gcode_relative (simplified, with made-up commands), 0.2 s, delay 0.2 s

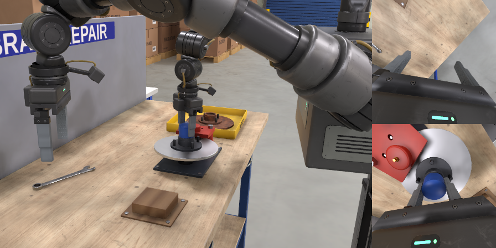R 473 -250 125, 1 0 -100, -71 71 0, 49. L 620 312 271, 0 0 -100, -27 96 0, 110. Base. Camera 234 946 544, 19 -93 -31, -98 -21 3

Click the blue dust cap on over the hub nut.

T1 G91 G1 X0.0 Y0.0 Z0.0 A0.0 B0.0 C0.0 S60.8
